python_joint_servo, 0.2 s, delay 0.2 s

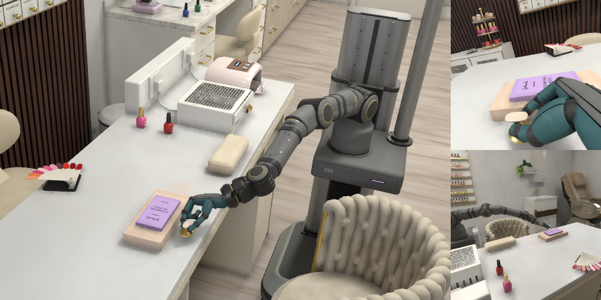R joints 27 73 23 40 82 -41 -20, 728 -320 44, 82 -20 -53, -23 -97 0, 2, tips 13 28 104, 13 49 105, 6 37 54. Torso joints 413. Camera 1766 65 906, -83 -24 -50, -32 95 7
arm.servo_j([0.471, 1.271, 0.408, 0.693, 1.437, -0.707, -0.345])
arm.gripper.move(0.002)
arm.move_thumb(0.013, 0.028, 0.104)
arm.move_index(0.013, 0.049, 0.105)
arm.move_middle(0.006, 0.037, 0.054)
torso.move(0.413)

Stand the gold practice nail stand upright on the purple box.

arm.servo_j([0.481, 1.227, 0.432, 0.703, 1.469, -0.723, -0.402])
arm.gripper.move(0.000)
arm.move_thumb(0.014, 0.035, 0.102)
arm.move_index(0.014, 0.043, 0.103)
